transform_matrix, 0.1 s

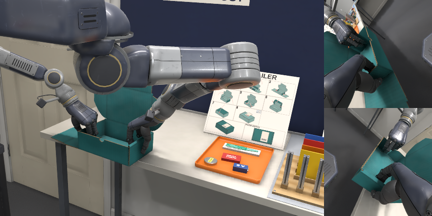R 420 -103 834, 3 2 -100, 3 100 2, 14, tips 16 30 125, 23 59 124, 6 59 124, -10 43 54, -22 42 51. L 407 106 821, 18 1 -98, 0 100 1, 0, tips 14 -43 122, 18 -54 124, 4 -54 124, -10 -43 56, -22 -42 51. Base. Camera -469 -616 1344, 85 41 -33, 45 -89 5
right matrix: -0.999 0.028 0.025 0.420 0.028 0.999 0.018 -0.103 -0.025 0.019 -1.000 0.834; gripper: 0.014; thumb: 0.016 0.030 0.125; index: 0.023 0.059 0.124; middle: 0.006 0.059 0.124; ring: -0.010 0.043 0.054; little: -0.022 0.042 0.051
left matrix: -0.984 0.005 0.179 0.407 0.006 1.000 0.007 0.106 -0.179 0.008 -0.984 0.821; gripper: 0.000; thumb: 0.014 -0.043 0.122; index: 0.018 -0.054 0.124; middle: 0.004 -0.054 0.124; ring: -0.010 -0.043 0.056; little: -0.022 -0.042 0.051
base: 0.000 0.000 0.000

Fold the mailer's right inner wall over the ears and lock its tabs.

right matrix: -0.999 0.035 0.001 0.420 0.035 0.999 0.031 -0.107 0.000 0.031 -1.000 0.826; gripper: 0.000; thumb: 0.016 0.041 0.121; index: 0.023 0.056 0.124; middle: 0.006 0.058 0.124; ring: -0.010 0.043 0.056
left matrix: -0.984 0.001 0.178 0.409 0.003 1.000 0.011 0.105 -0.178 0.011 -0.984 0.817; thumb: 0.020 -0.078 0.100; index: 0.020 -0.036 0.115; middle: 0.005 -0.037 0.114; ring: -0.010 -0.042 0.056; little: -0.021 -0.041 0.051
